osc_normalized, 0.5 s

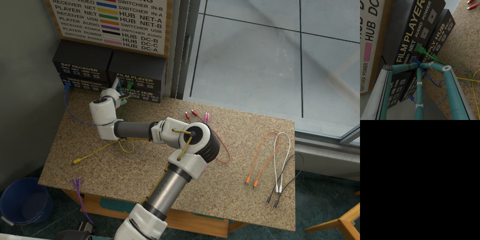R 689 -55 295, 72 4 -69, -69 12 -71, 5, tips 0 -13 200, 6 2 199, -7 2 199. Base. Camera 22 -302 1419, 45 -3 -89, 11 -99 8

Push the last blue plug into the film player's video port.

[0.019, -0.001, 0.005, 0.000, 0.000, 0.000, 1.00, 0.000, 0.000, 0.000, 0.000, 0.000, 0.000, 0.000, 0.000, 0.000, 0.000, 0.000, 0.000]
